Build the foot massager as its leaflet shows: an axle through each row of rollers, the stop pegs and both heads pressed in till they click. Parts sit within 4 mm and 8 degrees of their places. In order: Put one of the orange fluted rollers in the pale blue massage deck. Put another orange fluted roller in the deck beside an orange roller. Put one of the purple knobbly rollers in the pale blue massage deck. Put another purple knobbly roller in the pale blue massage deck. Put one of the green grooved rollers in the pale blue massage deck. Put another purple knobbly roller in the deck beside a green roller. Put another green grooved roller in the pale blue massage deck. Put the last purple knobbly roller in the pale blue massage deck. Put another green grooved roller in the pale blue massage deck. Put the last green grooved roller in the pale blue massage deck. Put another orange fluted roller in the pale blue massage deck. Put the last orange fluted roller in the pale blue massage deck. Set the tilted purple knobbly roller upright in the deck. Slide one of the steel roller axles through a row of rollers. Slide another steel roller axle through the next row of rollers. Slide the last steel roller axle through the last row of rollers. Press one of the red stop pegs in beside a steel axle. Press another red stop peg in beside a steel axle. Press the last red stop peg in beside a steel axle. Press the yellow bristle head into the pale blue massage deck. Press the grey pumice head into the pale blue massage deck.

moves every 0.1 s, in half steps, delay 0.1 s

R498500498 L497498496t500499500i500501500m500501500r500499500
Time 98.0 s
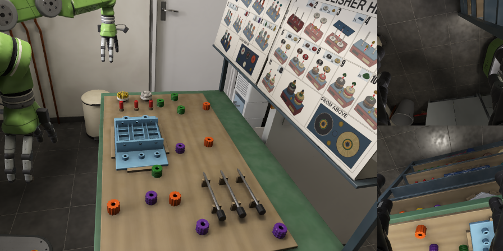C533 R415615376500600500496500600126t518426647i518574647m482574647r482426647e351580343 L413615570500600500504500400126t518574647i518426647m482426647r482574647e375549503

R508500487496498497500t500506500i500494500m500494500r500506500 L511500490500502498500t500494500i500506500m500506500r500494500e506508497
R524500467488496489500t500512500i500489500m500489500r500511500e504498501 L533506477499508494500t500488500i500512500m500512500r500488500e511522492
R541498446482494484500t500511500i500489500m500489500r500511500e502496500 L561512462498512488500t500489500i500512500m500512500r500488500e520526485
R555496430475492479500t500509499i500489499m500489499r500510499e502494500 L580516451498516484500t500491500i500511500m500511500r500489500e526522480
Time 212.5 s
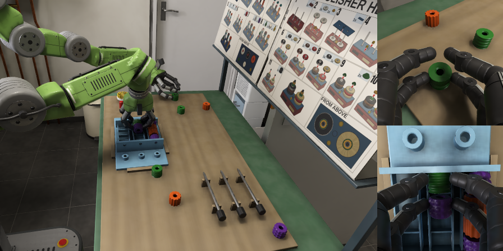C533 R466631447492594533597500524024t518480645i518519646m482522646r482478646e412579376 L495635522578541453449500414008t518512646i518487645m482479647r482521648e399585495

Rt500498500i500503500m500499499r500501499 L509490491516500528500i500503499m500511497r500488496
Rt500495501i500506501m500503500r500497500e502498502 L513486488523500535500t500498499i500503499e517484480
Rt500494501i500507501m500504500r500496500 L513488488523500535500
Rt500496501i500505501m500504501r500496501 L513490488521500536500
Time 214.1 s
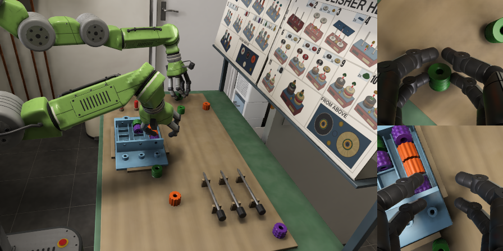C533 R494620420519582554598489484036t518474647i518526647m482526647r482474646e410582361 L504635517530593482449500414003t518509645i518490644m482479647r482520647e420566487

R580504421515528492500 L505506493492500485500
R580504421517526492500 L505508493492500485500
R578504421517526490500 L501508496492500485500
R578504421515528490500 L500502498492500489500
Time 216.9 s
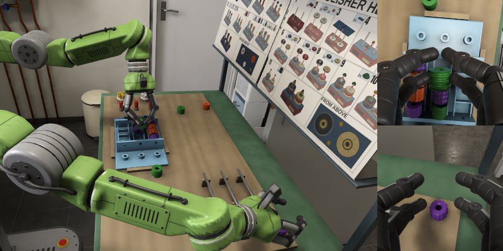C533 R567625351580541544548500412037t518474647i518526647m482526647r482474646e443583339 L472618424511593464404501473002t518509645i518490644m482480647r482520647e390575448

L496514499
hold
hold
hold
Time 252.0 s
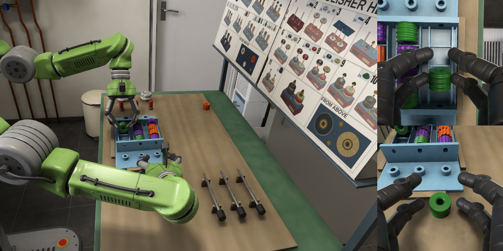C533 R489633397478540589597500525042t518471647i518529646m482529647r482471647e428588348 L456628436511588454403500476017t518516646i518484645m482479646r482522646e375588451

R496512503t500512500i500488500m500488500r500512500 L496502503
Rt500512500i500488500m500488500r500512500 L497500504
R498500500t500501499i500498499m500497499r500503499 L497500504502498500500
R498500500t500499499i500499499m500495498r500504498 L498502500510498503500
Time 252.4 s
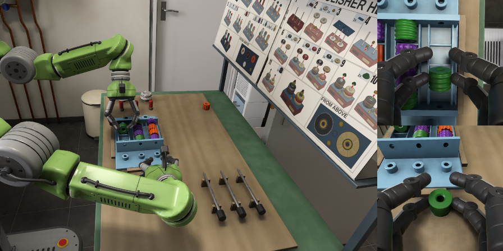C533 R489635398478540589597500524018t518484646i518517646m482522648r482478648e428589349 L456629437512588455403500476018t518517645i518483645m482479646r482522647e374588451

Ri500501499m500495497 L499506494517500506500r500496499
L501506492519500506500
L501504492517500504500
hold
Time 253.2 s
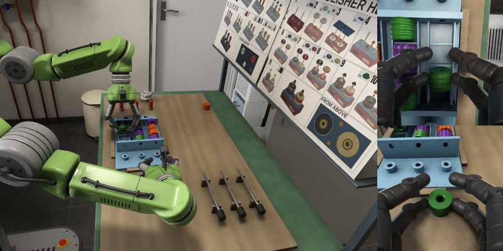C533 R489635398478541589597500524021t518481646i518518645m482521646r482478647e428589349 L456630435508594467403500475018t518517645i518483645m482479646r482522647e376588450

hold
hold
hold
hold
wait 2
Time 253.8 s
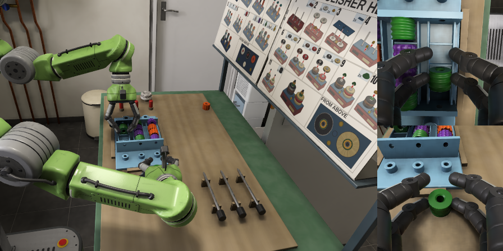C533 R489635398478541589597500524021t518481646i518518645m482521646r482478647e428589349 L456630435508594467403500475018t518517645i518483645m482479646r482522647e376588450

hold
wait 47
R498492500492500497500t500501499i500498499m500494498r500506498 Lt500501500i500499500
R496484501481500494500t500502499i500497499m500492498r500507498 Lt500504501i500496501m500501500r500499500
R490480499471500494500 Lt500507501i500492501m500496500r500503500
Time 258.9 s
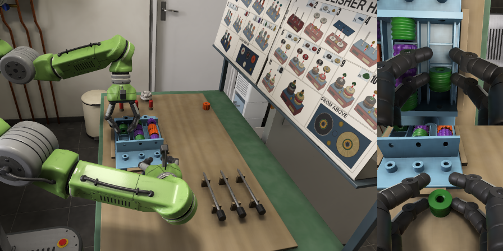C533 R489634398479546586597500524019t518482645i518517645m482521646r482478646e426589349 L457630435508594467403500475020t518518645i518482645m482479646r482522647e376588450

R484482498465500493500r500507498 L496498501t500508501i500491501m500495500r500504500
R477486497462500491500 L496496501m500495500r500504500
R473490496462500489500 L498492500
R471494494462498491500 L498470500497494496500
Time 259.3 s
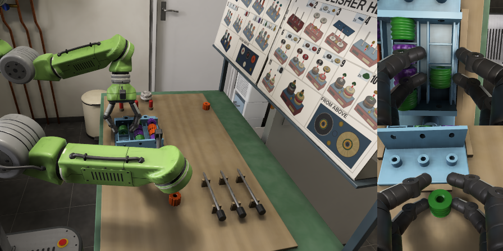C533 R485632396483568572597499524017t518483645i518516645m482521646r482478646e418587352 L456630435508594467403500476036t518526646i518474646m482474646r482526647e376587450

R471496492460498491500 L501450506493486491500
R471496492460500491500 L517446524486478486500
R471496494462500491500 L538456543482474484500t500503500i500497500m500497500r500503500
R475500497462500491500 L559476563482472484500t500504500i500496500r500504500
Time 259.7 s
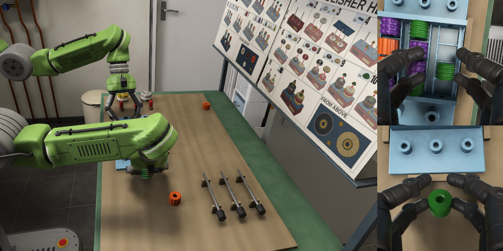C533 R479632394488585551597500524017t518483645i518516645m482521646r482478646e410586355 L460620440521590461407505462038t518527646i518473646m482473646r482527647e375586451

R482506498462498491500 L570494571484472484500m500497500r500503500
R490512501467498492500 L575506579483472482500
R494514501475500495500 L575506579483472482500
R496512501485500496500 L575506579485472482500
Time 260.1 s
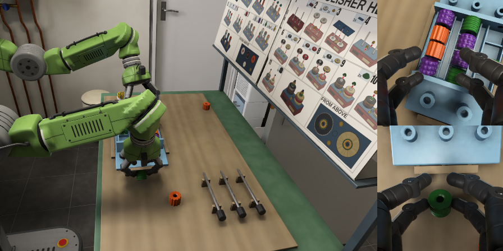C533 R477634393492595531597500525017t518483645i518516645m482521646r482478646e407586357 L474620453536582456416508447044t518530646i518470646m482470646r482530647e380587455

R498508500496500499500 L575504577485472482500
R496504503506500501500 L575506577485470482500
R497502504513500504500 L575506577485470482500
R497502504515500504500r500507498 L575506577485470482500
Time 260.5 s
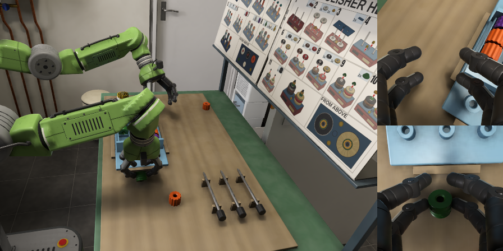C533 R477636394492595531597500524017t518483645i518516645m482521646r482478646e407587358 L492621471555571456431510429045t518530646i518470646m482470646r482530647e390589463

R497502504517500504500 L575506577483470482500
R497504506517500504500 L575506577483470482500
R497504504517500504500 L575506575485470482500
R497504504517500504500 L575506575485470482500
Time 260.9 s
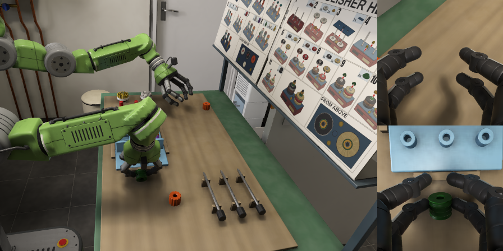C533 R477636396490591541597500524017t518483645i518516645m482521646r482478646e407587357 L508621487571559461447507415045t518530646i518470646m482470646r482530647e398588471

R497504504517500504500 L577506575485470482500
R498502502510500503500 L574506573485470482500
R498496500 L570508569486472484500
R498476498500500500500 L551512552488476485500
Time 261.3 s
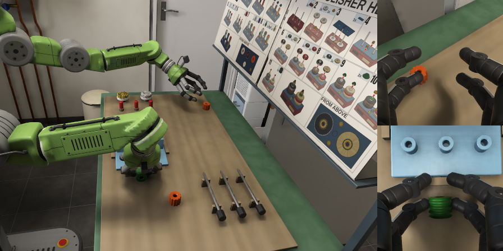C533 R476636397488587548597500524017t518483645i518516645m482521646r482478646e407588356 L524623502583546470465502406045t518530646i518470646m482470646r482530647e407585479

R496452501498500500500 L533514532492482489500
R493426507496500499500 L512512513497490494500
R487416520494500499500 L502504500
R474430544494500499500
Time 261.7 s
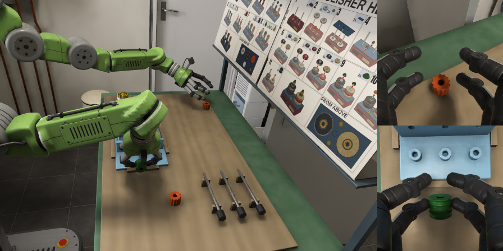C533 R475624398489589545597499524017t518483645i518516645m482521646r482478646e407582357 L529625507588541475472500404045t518530646i518470646m482470646r482530647e410585481

R463454568494498499500
R455474583
R453482587496500501500
R453486587496500501500
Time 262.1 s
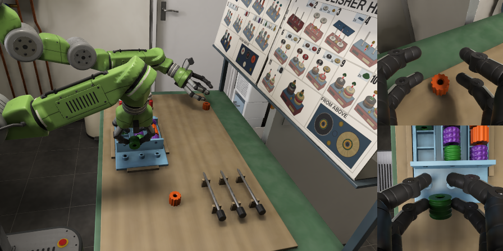C533 R467617414490590542597500524017t518483645i518516645m482521646r482478646e404580360 L529625507588541475472500404045t518530646i518470646m482470646r482530647e410585481

R453486587496500499500
R453492585496500499500
R454502581496500499500
R469522555496500499500
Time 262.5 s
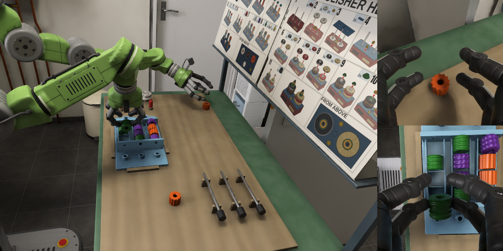C533 R459616430490592538597500524017t518483645i518516645m482521646r482478646e403579364 L529625507588541475473500404045t518530646i518470646m482470646r482530647e410585481

R485538524
R494532503
R498512498500500500500
hold
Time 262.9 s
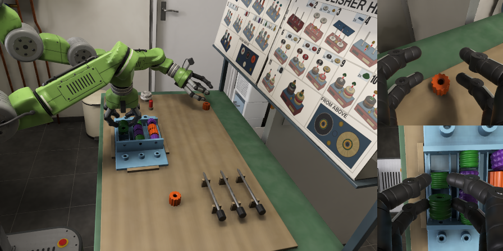C533 R456621435491593536597500524017t518483645i518516645m482521646r482478646e402582367 L529625507588541475472500404045t518530646i518470646m482470646r482530647e410585481

hold
Re509544507 Le500520500
hold
R499498496
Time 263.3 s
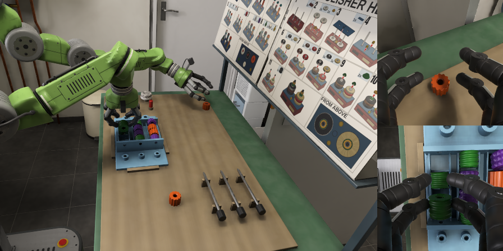C533 R456621435491593536597500524017t518483645i518516645m482521646r482478646e402582367 L529625507588541475472500404045t518530646i518470646m482470646r482530647e409588481

R499498494
hold
hold
R498498498
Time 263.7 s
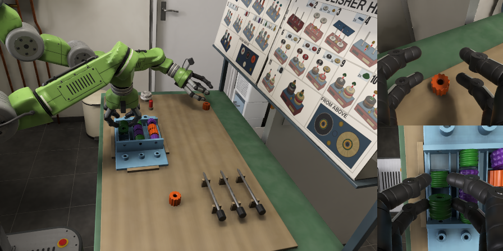C533 R456621435491593536597500524017t518483645i518516645m482521646r482478646e402582366 L529625507588541475472500404045t518530646i518470646m482470646r482530647e409588481

hold
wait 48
R496510503 L497506496r500499500
R497520504502500500500t500499500i500501500m500493498r500506498 L499518496t500496499i500505499m500505499r500494498
R496528503506500501500m500494498r500505498 L501528496t500499500i500501500m500501500r500499500
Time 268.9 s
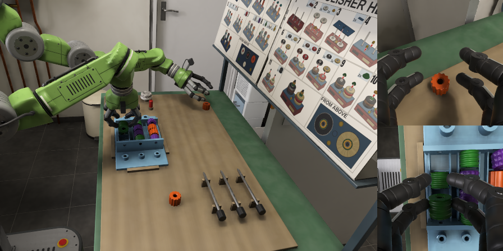C533 R456623435491593536597500524017t518483645i518516645m482521646r482478646e402582366 L529626507588541475472500404044t518530646i518470646m482470646r482529647e409588481

R499530496510500503500t500499501i500502501r500505499 L503530496t500497499i500505499m500505499r500495499
R499526494m500495499r500505499 L503532496t500501501i500499501m500498501r500502501
R499518494504500499500r500505499 L503526496t500499501i500501501m500502501r500498501
R499508496i500501500r500505499 L501520496t500493501i500506501m500506501r500494501
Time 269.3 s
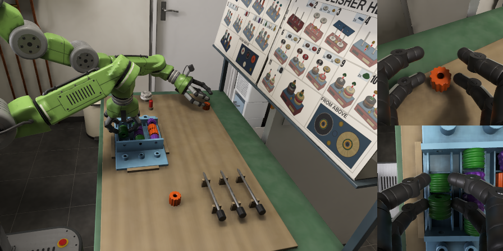C533 R456628436490591541597500525019t518482646i518517645m482521646r482478646e401585365 L530633506588541475472500404040t518528646i518473646m482473646r482526646e411588481

R497504496t500499500 L500512498t500488500i500512500m500512500r500488500
R499500496 Lt500488500i500512500m500512500r500489500
R499500494 Lt500494500i500506500m500503500r500497500
R499502496494500499500 Lm500504499r500496499
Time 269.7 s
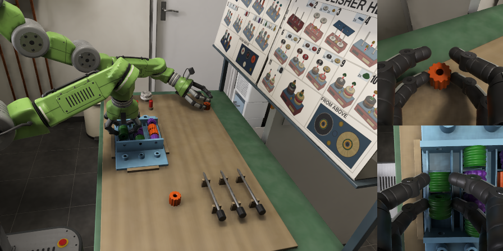C533 R456629435490591541597500524021t518481646i518518645m482521647r482478646e401586365 L530635506588541475472500404018t518516647i518483647m482479648r482521648e413588482

R498504502488500498500 Lt500498499i500504499m500509497r500491497
R497504504488500498500 Li500504498m500509497r500491497
R496504503492500497500
Rr500504499e507514509 Lt500499499
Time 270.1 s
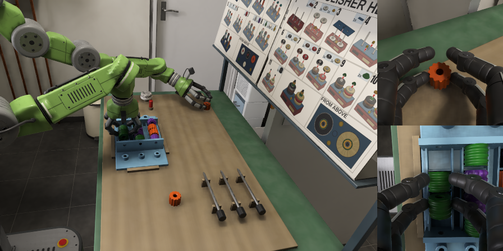C533 R456630436491594534597500525021t518481646i518518645m482521647r482478646e402585367 L530635506588541475472500404011t518514646i518487645m482479648r482520648e412588482

R498500498498500498500 L497498496
R500498498
hold
hold
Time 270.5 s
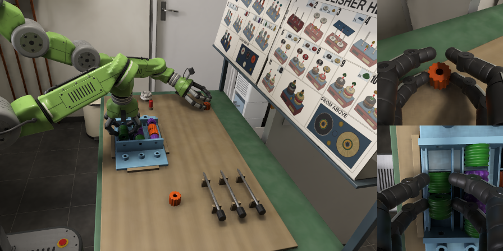C533 R456630436492594533597500525021t518481646i518518645m482521647r482478646e402586367 L530635506588541475473500404010t518513645i518487645m482479648r482520648e412588482

hold
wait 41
Rm500496499e504508501 L497480496503502508500
Rt500499500i500502500m500497499r500503499 L493462493506504515500t500498499i500502499m500511496r500489496
Rt500496501i500505501m500501500r500500499 L481454478509508523500i500503499m500512496
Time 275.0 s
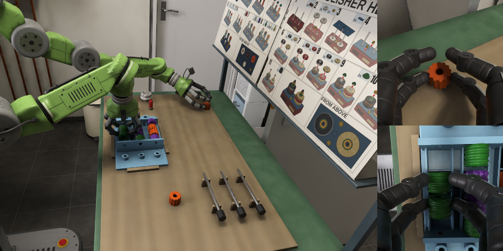C533 R456630436492594533597500525021t518481646i518518645m482521647r482478646e402587367 L530633506586544475472500404010t518513645i518487645m482479648r482520648e412586481

Rt500493501i500507501m500504500r500497500 L461468463512508529500r500488496
R497496496i500507501m500505500r500496500 L449478452514510530500
R497490496502500500500m500505500 L442488445514510530500
R498470498506500501500m500503500 L440492441514510532500
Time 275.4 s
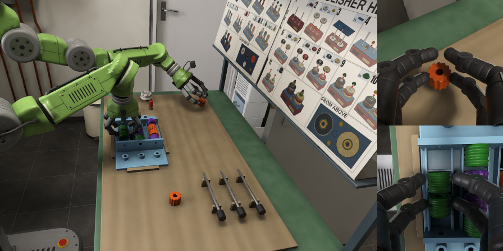C533 R456630436492594533597500525034t518475647i518525646m482525647r482475646e402587367 L522628499574562475466503406006t518512644i518490644m482479647r482520647e407586475

R503450492515500504500m500501500e505500495 L440494441512510533500
R522446465523500505500 L440492441512510533500
R542458436529500508500t500497500i500503500m500502500r500497500 L440494441512512533500
R557478416529500508500t500496500i500504500m500503500 L440492441514512532500
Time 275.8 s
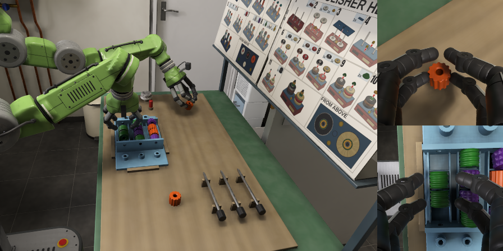C533 R459621432490589544597499525036t518474647i518526646m482527647r482473646e403586363 L509628488558578477460503409005t518512644i518490644m482479647r482520647e403585468

R562498409527500508500r500497500 L440496441514512532500
R564506407525500507500 L446504445512510533500
R566508406527500506500 L453514454512510533500
R564508409527500506500 L472526471510510529500
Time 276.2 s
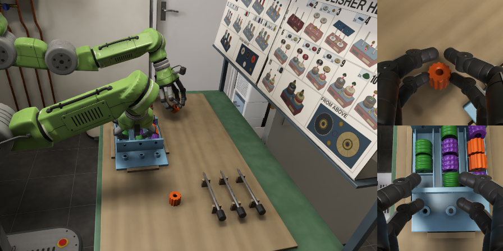C533 R472620414485578561597500525044t518470647i518530646m482530647r482470646e409586357 L497629477538591482453502412005t518512644i518490644m482479647r482520647e402583462

R564508409525500507500e559498470 L488534485507508523500
R564506409525500505500 L497528494504504514500
R564506409525502505500 L499516496
R562504409525502505500 L500502498497502496500
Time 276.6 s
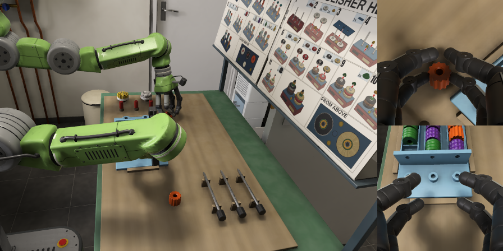C533 R485621396481564574597500525044t518470647i518530646m482530647r482470646e422584350 L495635474525596485449500414005t518512644i518490644m482479647r482520647e405582462

R561508409525500507500 L499502496495502491500
R561508411525500507500 L503502496492500487500
R560510417523500505500 L505504495490500485500
R544514438517502504500 L505506495490500485500
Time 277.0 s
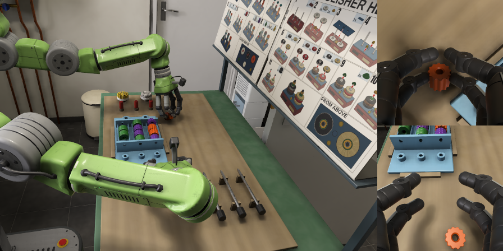C533 R498622377478548585597500525044t518470647i518530646m482530647r482470646e440578339 L496634473531594482449500414005t518512644i518490644m482479647r482520647e403584462

R525516462512502502500 L504506497490500485500
R508510485 L502506498490500485500
R500502498 L500504498492500485500
Re498522502
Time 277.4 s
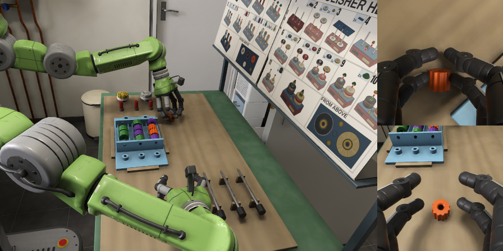C533 R504625370478540589597500525044t518470647i518530646m482530647r482470646e447576334 L497635472538589477449500414005t518512644i518490644m482479647r482520647e400587462

L498498500
L500476500500508500500
L498446498500516500500
Re502508500 L489418493502526502500
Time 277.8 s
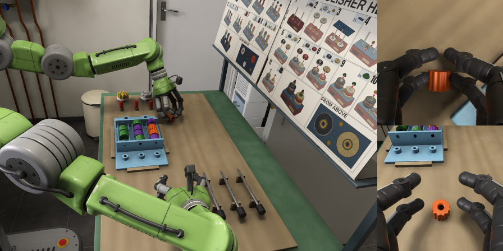C533 R504625370478541589597500524044t518470647i518530646m482530647r482470646e446577335 L498632472541588474446501416005t518511644i518490644m482479647r482520647e400585463

L470412484504534503500
L443430463504538503500
L418460446504538503500
L405482436503538506500
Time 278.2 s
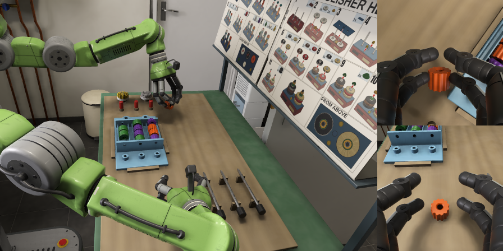C533 R504625370478541589597500524044t518470647i518530646m482530647r482470646e446578335 L490618467533589469428502430005t518511644i518490644m482479647r482520647e396580461

L403486436503536506500
L402488434503536506500
L402490434505536505500
L403496436505536505500
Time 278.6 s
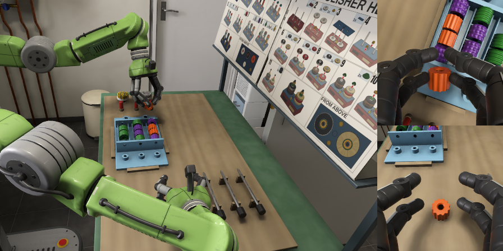C533 R504625370478541589597500524044t518470647i518530646m482530647r482470646e446578335 L473615455524591465415502447005t518511644i518490644m482479647r482520647e386580456

L409504441503536508500
L436524458503532506500
L467542478501526506500
L487536494501516504500
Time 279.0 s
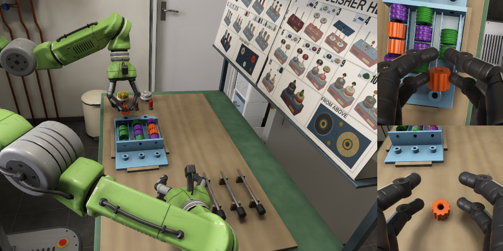C533 R503625370478541589597500524044t518470647i518530646m482530647r482470646e446578335 L456616444514592464405502469005t518511644i518490644m482479647r482520647e375583451

hold
hold
hold
hold
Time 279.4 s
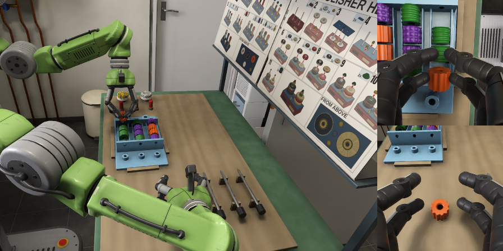C533 R504625370478541589597500524044t518470647i518530646m482530647r482470646e446578335 L454621443509593464403500475005t518511644i518490644m482479647r482520647e375584451

hold
R496498503
L498500500
R496498503
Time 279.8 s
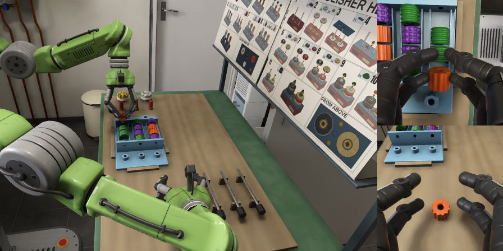C533 R504625370478541589597500524044t518470647i518530646m482530647r482470646e446578335 L454621443509593464403500475005t518511644i518490644m482479647r482520647e375584451

hold
L496498501
hold
hold
hold
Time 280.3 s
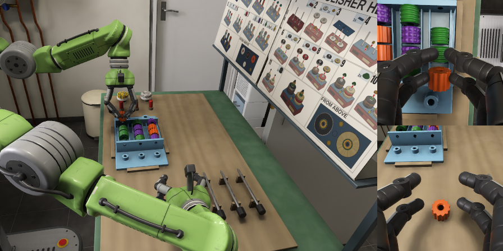C533 R503625370478541589597500524044t518470647i518530646m482530647r482470646e445578335 L454621443509593464403500475005t518511644i518490644m482479647r482520647e375584451

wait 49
R496508503t500501500i500499500m500498500r500501500 L499506494513500504500r500489496
R496520503m500499500 L500512486523500507500t500501501i500499501m500510497r500490497
R497530504 L500518488519500506500i500498501r500491497
R497532506 L500520498508500501500m500509498
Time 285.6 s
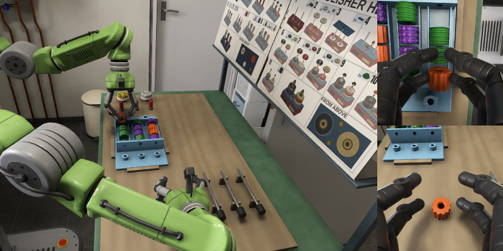C533 R503628371478541589597500524043t518471647i518530646m482529647r482471646e446579335 L454623441506596473403499475006t518512645i518490644m482479647r482519647e376584450

R495530509 L497520504t500501500m500509497
R495526509t500503500i500498500m500497500r500502500 L495518509i500499500r500492497
R495518507t500509500i500492500m500491500r500508500 L495516509496500499500i500499500m500509497r500492498
R496512503500500500500t500512500i500488500m500487500r500511500 L497516506494500499500i500499500
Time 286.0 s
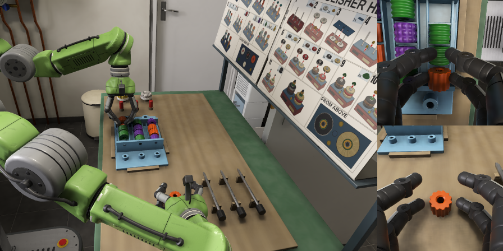C533 R503634372478540589597500524037t518474647i518527646m482526647r482473646e447583335 L454627442506596474403500475009t518513645i518488645m482479647r482520647e376587450

Rt500512500i500488500m500488500r500511500 L497514504490500497500r500492498
R498500500t500505500i500494500m500498500r500506500 L497512504487500496500
Rt500504500i500495500m500500499r500499500 L497508504490500497500
Rt500502499i500498499m500493497r500506498 Le502520502
